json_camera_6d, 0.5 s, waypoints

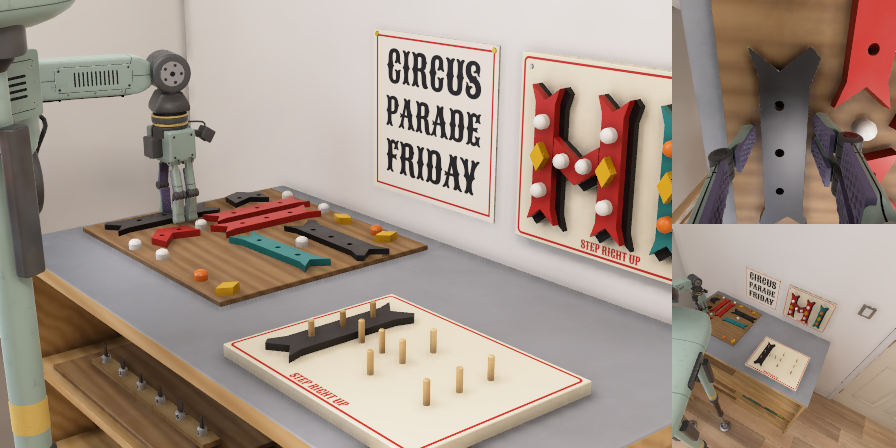R -288 -29 1870, 1 95 30, 62 23 -75, 57. Base. Camera 556, -1 -95 -30
{"arm": {"position": [-0.288, -0.029, 1.870], "rotation": [0.786, -0.191, 0.587, 0.618, 0.229, -0.752], "gripper": 0.057}, "base": [0.000, 0.000, 0.000]}

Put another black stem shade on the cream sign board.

{"arm": {"position": [-0.288, -0.030, 1.871], "rotation": [0.786, -0.191, 0.587, 0.618, 0.230, -0.752], "gripper": 0.035}, "base": [0.000, 0.000, 0.000]}
